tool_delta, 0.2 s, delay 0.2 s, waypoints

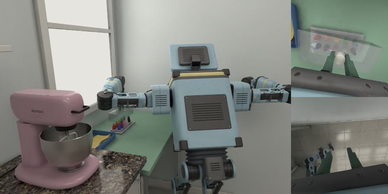R 745 493 1540, 0 100 0, 98 0 -19, 42. L -198 457 1532, 1 100 0, 42 0 91, 27. Base. Camera 609, -1 24 97, 100 3 0

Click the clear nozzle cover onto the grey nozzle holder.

R500500500500500500500 L496486499500500491474 B499500500
